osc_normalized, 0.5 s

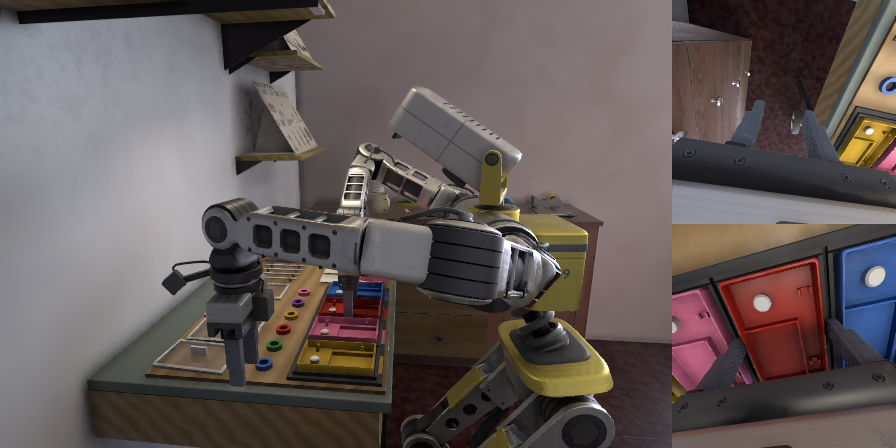R 341 -63 40, 0 0 -100, -7 -100 0, 100. L 473 369 138, -1 0 -100, -7 -100 0, 46. Base. Camera 296 911 479, 8 -97 -24, -100 -8 -2

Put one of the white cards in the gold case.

[0.007, -0.016, 0.105, 0.000, 0.000, 0.000, -0.81, 0.000, 0.000, 0.000, 0.000, 0.000, 0.000, 0.17, 0.000, 0.000, 0.000]
